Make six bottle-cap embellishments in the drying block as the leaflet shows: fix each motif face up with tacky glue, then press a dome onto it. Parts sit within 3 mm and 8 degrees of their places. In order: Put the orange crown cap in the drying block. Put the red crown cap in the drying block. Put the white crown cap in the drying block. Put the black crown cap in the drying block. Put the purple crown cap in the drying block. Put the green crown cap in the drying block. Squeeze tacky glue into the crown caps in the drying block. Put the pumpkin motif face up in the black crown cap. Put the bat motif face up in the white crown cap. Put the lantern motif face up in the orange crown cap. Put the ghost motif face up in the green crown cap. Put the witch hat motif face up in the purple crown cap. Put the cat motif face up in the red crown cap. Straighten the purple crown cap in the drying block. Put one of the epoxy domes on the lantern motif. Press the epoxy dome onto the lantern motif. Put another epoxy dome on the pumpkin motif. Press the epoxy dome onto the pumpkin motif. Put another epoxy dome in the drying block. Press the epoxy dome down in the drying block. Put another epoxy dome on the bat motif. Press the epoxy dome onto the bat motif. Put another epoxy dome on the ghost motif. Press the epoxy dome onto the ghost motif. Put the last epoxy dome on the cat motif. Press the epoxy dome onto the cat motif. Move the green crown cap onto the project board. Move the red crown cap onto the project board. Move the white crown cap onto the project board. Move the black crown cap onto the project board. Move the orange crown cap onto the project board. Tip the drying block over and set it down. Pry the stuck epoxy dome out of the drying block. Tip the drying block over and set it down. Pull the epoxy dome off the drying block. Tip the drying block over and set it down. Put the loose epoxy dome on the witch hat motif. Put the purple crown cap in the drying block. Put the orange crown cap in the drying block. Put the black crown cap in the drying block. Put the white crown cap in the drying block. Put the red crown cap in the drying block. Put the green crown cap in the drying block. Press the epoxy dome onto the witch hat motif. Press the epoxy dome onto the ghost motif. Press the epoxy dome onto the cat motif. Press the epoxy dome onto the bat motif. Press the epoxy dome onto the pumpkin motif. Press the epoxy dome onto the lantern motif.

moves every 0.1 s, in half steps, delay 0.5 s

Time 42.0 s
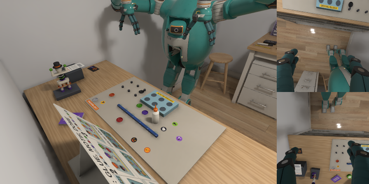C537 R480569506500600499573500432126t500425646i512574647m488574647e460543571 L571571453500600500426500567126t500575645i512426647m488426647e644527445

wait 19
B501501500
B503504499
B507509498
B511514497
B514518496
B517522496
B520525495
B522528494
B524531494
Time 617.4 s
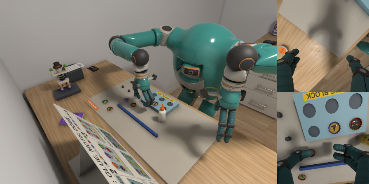C537 R493630405500600499545499411048t500467630i512532631m488532631e464580474 L565607347500600500522500597126t500573646i512429647m488429647e640557347

hold
R501522501t500503500i500496500m500496500
R503540503t500511500i500488500m500488500
R501534501i500488500m500488500
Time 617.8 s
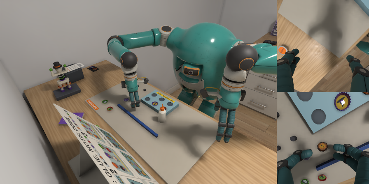C537 R486633408500600500524500403048t500467630i512532631m488532631e462582478 L565607347500600500522500597126t500573646i512429647m488429647e640557347

R500514500t500512500i500488500m500488500
Rt500509500i500495500m500495500
Rt500504500m500495500
Rt500495499i500499499m500499499
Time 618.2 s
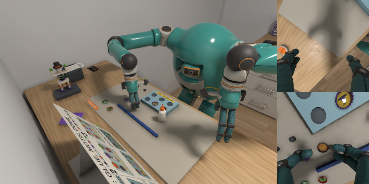C537 R486637408500600500525500403041t500470630i512528631m488528631e462584479 L565607347500600500522500597126t500573646i512429647m488429647e640557347

Rt500496498i500496498m500497498
Ri500497498
Rt500503499i500496500m500496500
Ri500497500m500497500
hold
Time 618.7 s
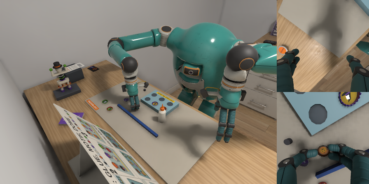C537 R486639408500600500525500403023t500480630i512520631m488520631e462585479 L565607347500600500522500597126t500573646i512429647m488429647e640557347

Ri500497500m500497500
hold
hold
R500482500e499484501
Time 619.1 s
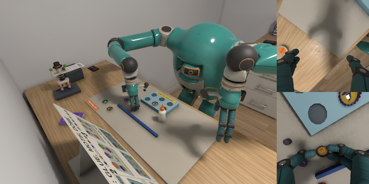C537 R486639408500600500525500403023t500477629i512517630m488517630e462585479 L566607347500600500522500597126t500573646i512429647m488429647e640557347

R503464500e499474501
R517454499t500504499i500496498m500497499
R537454496500498500500
R569472491500496500500
R597492487500496500500
R613498485500496500500
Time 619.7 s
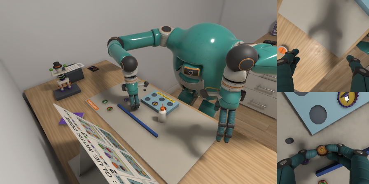C537 R486635408500600500525500403022t500477629i512516631m488516631e462582479 L565607347500600500522500597126t500573646i512429647m488429647e640558347

R617498486500496500500
R616500488500496500500
R607500488501496499500e545492438
R580500490
